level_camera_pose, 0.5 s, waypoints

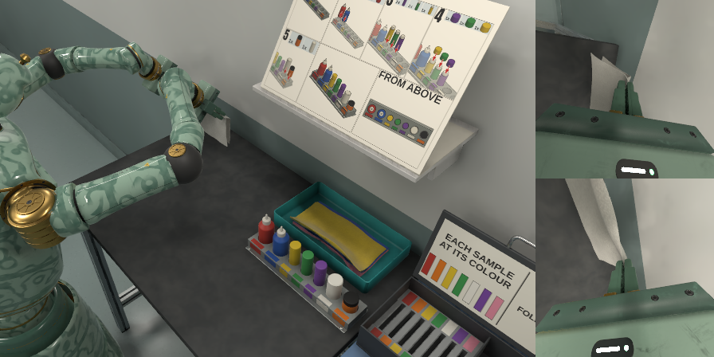R -144 774 1176, 48 74 46, 54 -67 51, 2. L -287 775 1334, 50 73 46, 54 -68 50, 2. Base. Camera 962, 0 66 75, 100 0 0
R464694544548574546554433551002 L428694583550573546554432550002 B500500500

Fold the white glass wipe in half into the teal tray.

R464694544548574547554433551000 L429694583550573547554432550000 B501423500
